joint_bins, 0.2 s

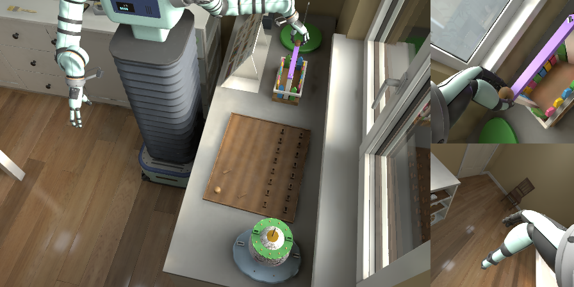R joints 33 14 -25 115 56 -133 86, 455 -100 365, 0 0 -100, 100 0 0, 81, tips 13 -10 103, 18 89 104, 3 90 105. L joints -41 1 89 92 74 -72 -4, -232 623 205, 0 0 -100, -20 -98 0, 27, tips 12 -20 105, 18 -60 106, 3 -59 105. Torso joints 440. Base. Camera 1093 557 1405, -50 -14 -85, -22 98 -3

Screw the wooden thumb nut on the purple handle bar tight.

128 128 128 128 128 128 128 255 128 128 128 128 128 128 128 128 128 127 129 127 127 133 127 122 30 129 120 126 128 134 126 128 131 127 128 128 128 128
